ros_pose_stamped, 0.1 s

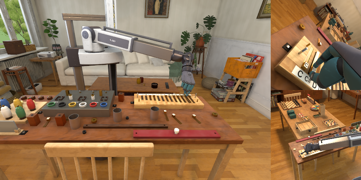R 661 489 50, 3 -19 -98, 94 -34 9, 0, tips 15 39 122, 16 63 122, 7 32 71, -8 29 64, -17 31 57. Base. Camera 1240 -68 426, -84 31 -44, 34 94 2
pose: {position: {x: 0.6605, y: 0.4888, z: 0.0496}, orientation: {x: 0.818, y: 0.567, z: -0.045, w: 0.087}}
gripper: {position: 0.0000}
thumb: {thumb_x: 0.0147, thumb_y: 0.0388, thumb_z: 0.1215}
index: {index_x: 0.0156, index_y: 0.0635, index_z: 0.1223}
middle: {middle_x: 0.0067, middle_y: 0.0323, middle_z: 0.0710}
ring: {ring_x: -0.0076, ring_y: 0.0290, ring_z: 0.0643}
little: {little_x: -0.0169, little_y: 0.0312, little_z: 0.0566}
base: {forward: 0.0000, left: 0.0000, turn_left: 0.000}

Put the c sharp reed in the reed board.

pose: {position: {x: 0.6584, y: 0.4913, z: 0.0467}, orientation: {x: 0.818, y: 0.567, z: -0.042, w: 0.084}}
gripper: {position: 0.0003}
thumb: {thumb_x: 0.0164, thumb_y: 0.0535, thumb_z: 0.1157}
index: {index_x: 0.0177, index_y: 0.0491, index_z: 0.1185}
middle: {middle_x: 0.0066, middle_y: 0.0322, middle_z: 0.0707}
ring: {ring_x: -0.0079, ring_y: 0.0284, ring_z: 0.0636}
little: {little_x: -0.0164, little_y: 0.0310, little_z: 0.0575}
base: {forward: 0.0000, left: -0.0001, turn_left: 0.000}
